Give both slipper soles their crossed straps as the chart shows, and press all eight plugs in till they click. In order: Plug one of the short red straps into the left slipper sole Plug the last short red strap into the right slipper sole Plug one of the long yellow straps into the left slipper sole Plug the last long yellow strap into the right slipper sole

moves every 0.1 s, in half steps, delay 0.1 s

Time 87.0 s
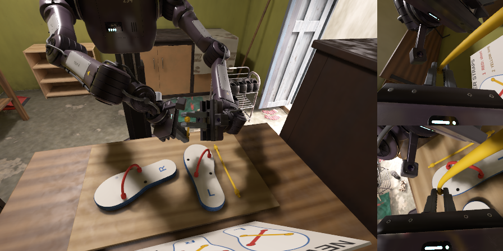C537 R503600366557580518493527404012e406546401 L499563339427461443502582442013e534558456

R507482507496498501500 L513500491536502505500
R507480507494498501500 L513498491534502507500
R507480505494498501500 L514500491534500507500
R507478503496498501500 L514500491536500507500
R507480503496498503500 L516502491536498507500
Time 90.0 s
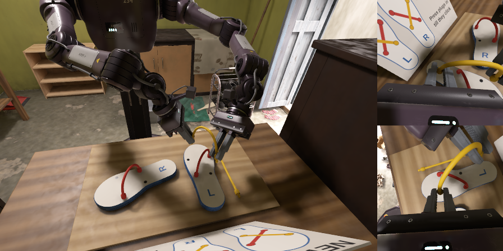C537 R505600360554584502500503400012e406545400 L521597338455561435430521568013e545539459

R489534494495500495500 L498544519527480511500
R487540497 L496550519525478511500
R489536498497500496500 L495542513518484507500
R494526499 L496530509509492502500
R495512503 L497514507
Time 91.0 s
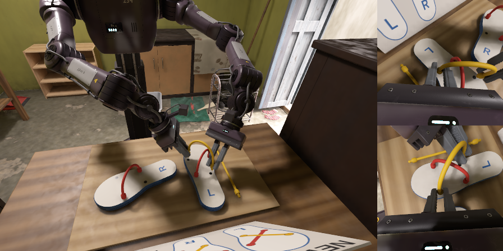C537 R503611358556583500500500400012e402551401 L520610342460571442418500557013e543543457

R498508500 L492514500505500503500
R496510501500500502500 L494514501
R496510503 L496510503502500500500
R497508505 L496510503
R497508505 L496508503
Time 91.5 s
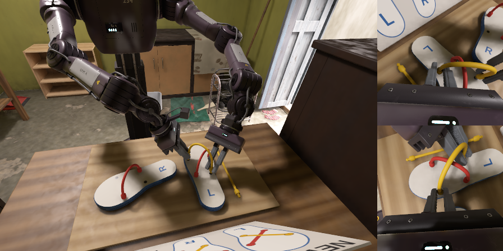C537 R503614357555584500500500400012e405550402 L520614342459572444418497557013e541544454

R496508503 L496510503
R496510503 L496512503
R496516503 L496516503
R496522503 L496522503
R496524503 L496526503
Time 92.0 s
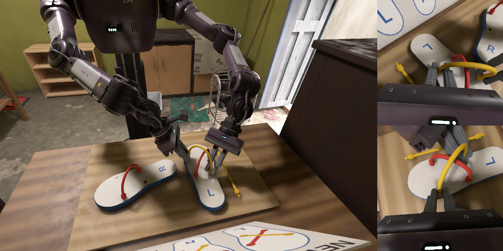C537 R503616358556583500500500400012e405551402 L520616342459571443418498557013e540545454

R496528503 L496530503
R494528501
R494524501
R495510503 L496512503
R495502503 L496504503
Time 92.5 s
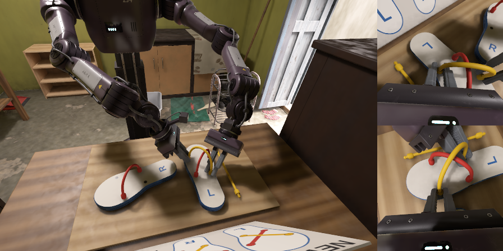C537 R503617357557582500500500400012e406551403 L520617342459571442418498557013e539546453

R495500503 L496502503
hold
hold
R495500503500500502515 L496500503500500500514
R495500503500500502513 L496500503500500500513
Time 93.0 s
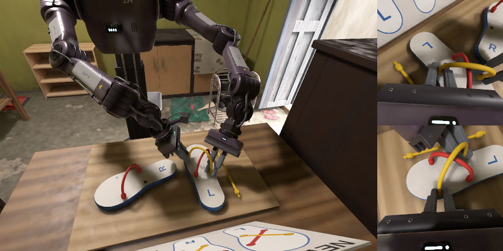C537 R503617357555583500500500400012e406551403 L520617342459571443418498557013e540545454

R495500503500500500500
hold
hold
L500502502
R488488500 L506492509
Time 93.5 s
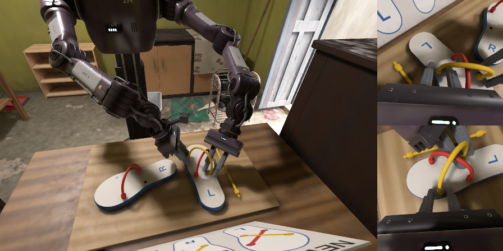C537 R503617358555583500500500400025e405551403 L519617342459571443418498557026e540545454

R472470502 L517478525
R462456504498498498500 L523464534497504496500e528478527
R456450505493494495500 L525460534492510489500
R460458502490492492500 L523466524487516484500
R469472500487492488500 L516480509484520481500
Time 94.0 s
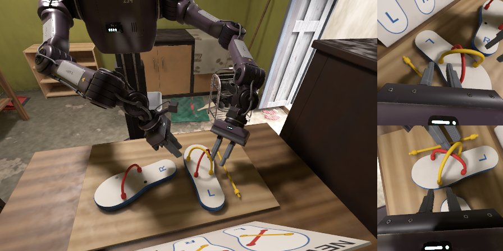C537 R494607357558582498503495400025e391555400 L526610349460571442422507562026e547541463

R479482498485492489500 L512490500483520479500
R481484496483492489500 L512494498483520477500
R479484498483490489510 L509494496483520477505
R477484499483490489500 L509494494483520477500
R477482497482492489500 L511494494483520475500
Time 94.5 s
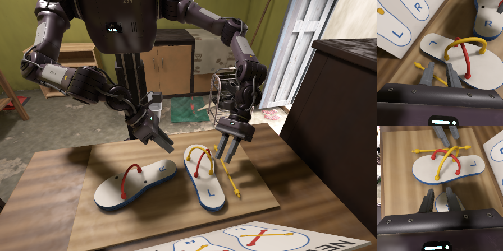C537 R489603356567574491510479403025e379560401 L530608348464570438440533573026e548538464

R475482497482492489500 L511496492483520475500
R477482497483492489500 L508498490483520477505
R477482497483494489500 L509498492485520477497
R474482495484494491500 L510498490485520477500
R473482495484494491500 L510498490485518477500
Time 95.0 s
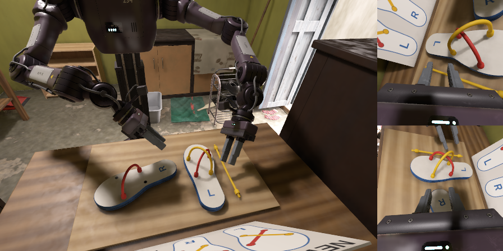C537 R482598354574566485514462408035e367563403 L533608345467568435465555576031e548537463

R473480495482492489500 L508498488485518475500
R471478496482492489500 L508498488485520475500
R469476496482494491500 L507498486485520475500
R468476494480494492500 L508500488487518474500
R469476496480494490500 L506498489487518474500
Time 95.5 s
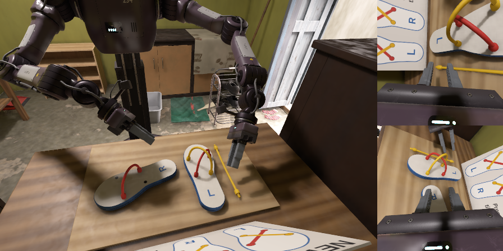C537 R474591352581554478516444419035e355564407 L536608340472566431498572570028e547536461

R469476496482494489500 L506498489486520472500
R468474494482496491500 L506500489486518472500
R468474494482496491500 L506500489487516474500
R469476496482496491500 L504500489489518476500
R468474494480496492500 L504498489489518474500
